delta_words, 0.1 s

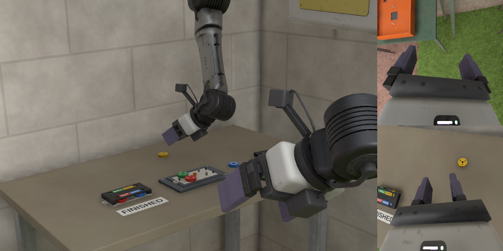R -54 467 1487, -70 59 41, 51 0 86, 40. L 84 302 670, -58 65 49, 81 37 46, 94. Base. Camera 566, -1 28 96, 100 3 0

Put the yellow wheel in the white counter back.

R left 6 down 1 away 17 ccw 10 tipleft 1 L right 0
